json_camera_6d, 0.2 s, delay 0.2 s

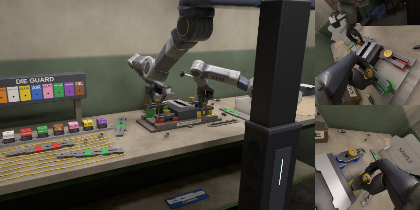R 247 -7 1577, -1 96 27, 55 -22 80, 22, tips 14 28 124, 24 66 126, 6 64 125, -10 43 56, -22 42 51. L -1 -25 1559, 0 96 27, -100 1 -6, 22, tips 15 -28 124, 23 -66 125, 6 -64 125, -10 -43 56, -22 -42 51. Base. Camera 518, 1 -96 -27
{"right": {"position": [0.247, -0.007, 1.577], "rotation": [-0.833, -0.156, 0.531, 0.553, -0.220, 0.804], "gripper": 0.022, "thumb": [0.014, 0.028, 0.124], "index": [0.024, 0.066, 0.126], "middle": [0.006, 0.064, 0.125], "ring": [-0.010, 0.043, 0.056], "little": [-0.022, 0.042, 0.051]}, "left": {"position": [-0.001, -0.025, 1.559], "rotation": [0.062, 0.269, -0.961, -0.998, 0.014, -0.061], "gripper": 0.022, "thumb": [0.015, -0.028, 0.124], "index": [0.023, -0.066, 0.125], "middle": [0.006, -0.064, 0.125], "ring": [-0.010, -0.043, 0.056], "little": [-0.022, -0.042, 0.051]}, "base": [0.000, 0.000, 0.000]}

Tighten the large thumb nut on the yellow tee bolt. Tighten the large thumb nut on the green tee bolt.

{"right": {"position": [0.247, -0.009, 1.576], "rotation": [-0.850, -0.147, 0.505, 0.526, -0.223, 0.821], "gripper": 0.026, "thumb": [0.014, 0.025, 0.124], "index": [0.024, 0.068, 0.126], "middle": [0.006, 0.067, 0.125], "ring": [-0.010, 0.044, 0.056], "little": [-0.021, 0.042, 0.051]}, "left": {"position": [-0.001, -0.026, 1.558], "rotation": [0.088, 0.268, -0.959, -0.996, 0.021, -0.086], "gripper": 0.026, "thumb": [0.015, -0.025, 0.124], "index": [0.024, -0.068, 0.125], "middle": [0.006, -0.066, 0.125], "ring": [-0.010, -0.044, 0.056], "little": [-0.021, -0.041, 0.052]}, "base": [0.000, 0.000, 0.000]}
